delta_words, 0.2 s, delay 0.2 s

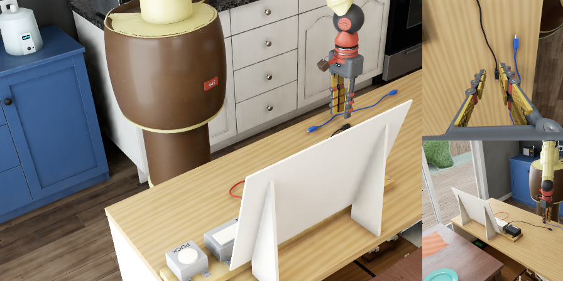R 328 797 1367, 0 100 0, -52 0 85, 29. Base. Camera 881, -4 54 84, 100 8 0

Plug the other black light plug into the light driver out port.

R right 13 down 12 away 25 ccw 6 B500500500
